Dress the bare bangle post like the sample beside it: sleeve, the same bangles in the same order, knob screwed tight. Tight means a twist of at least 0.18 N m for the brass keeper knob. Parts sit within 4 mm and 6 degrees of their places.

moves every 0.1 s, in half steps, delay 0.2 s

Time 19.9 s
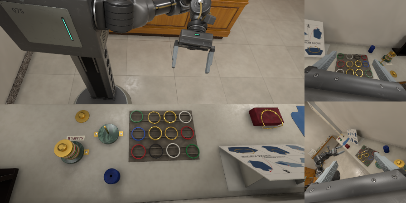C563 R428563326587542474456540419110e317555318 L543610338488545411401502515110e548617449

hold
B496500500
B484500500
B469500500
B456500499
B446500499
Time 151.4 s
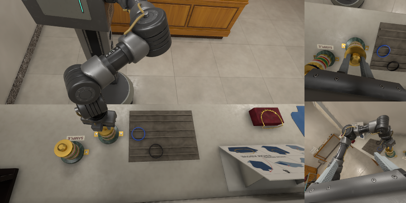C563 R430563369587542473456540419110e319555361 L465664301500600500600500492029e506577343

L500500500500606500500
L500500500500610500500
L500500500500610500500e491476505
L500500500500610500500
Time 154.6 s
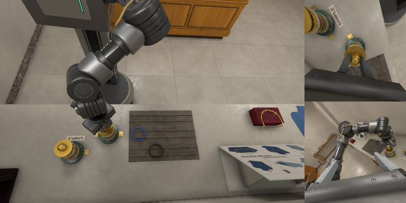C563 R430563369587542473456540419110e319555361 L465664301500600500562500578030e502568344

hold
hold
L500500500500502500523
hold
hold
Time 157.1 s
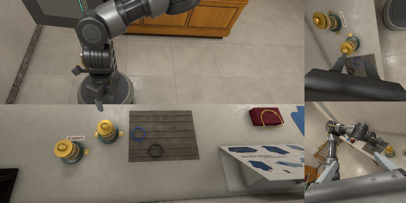C563 R430563368587542473456540419110e319555361 L467645317497597474545524586052e521555358

hold
hold
hold
hold
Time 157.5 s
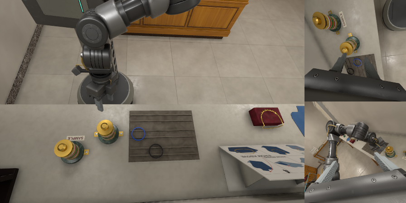C563 R430563369587542473456540419110e319555361 L467645318497597475545524586052e520555358

hold
hold
hold
hold
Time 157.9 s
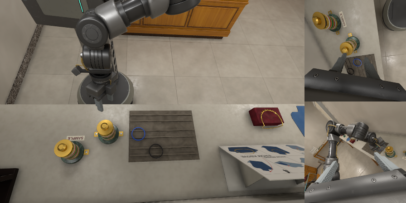C563 R430563369587542473456540419110e319555361 L467645318497597475545524586052e520555358

hold
hold
hold
hold
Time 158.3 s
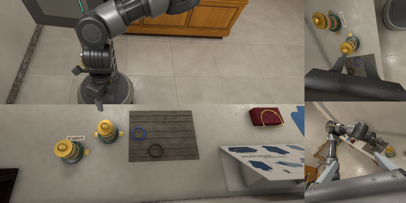C563 R430563369587542473456540419110e319555361 L467645318497597475545524586052e520555358

done
